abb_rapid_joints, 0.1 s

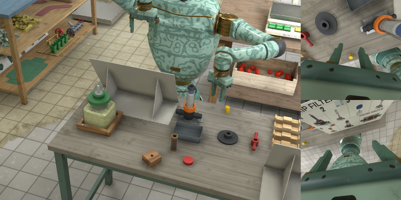R joints 143 29 -95 103 -91 119 -146, 400 -98 1173, 0 0 -100, 0 -100 0, 110. L joints 106 61 -91 110 130 -113 53, 478 299 964, 1 0 -100, -55 -83 0, 43. Torso joints 262. Base. Camera 1976 503 2009, -76 -27 -59, -35 94 3
T_ROB_R: MoveAbsJ [142.7,28.9,-95.3,103.1,-91.1,118.9,-145.5], vmax, fine, tool0;
T_ROB_R: g_MoveTo 110.0;
T_ROB_L: MoveAbsJ [106.0,60.6,-90.6,109.9,130.1,-112.6,52.8], vmax, fine, tool0;
T_ROB_L: g_MoveTo 42.9;
Set_torso [262.4];
Set_base [0.0,0.0,0.0];

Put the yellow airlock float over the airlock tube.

T_ROB_L: MoveAbsJ [102.2,68.7,-91.0,119.0,125.6,-109.2,52.0], vmax, fine, tool0;
Set_base [-0.1,0.1,0.0];
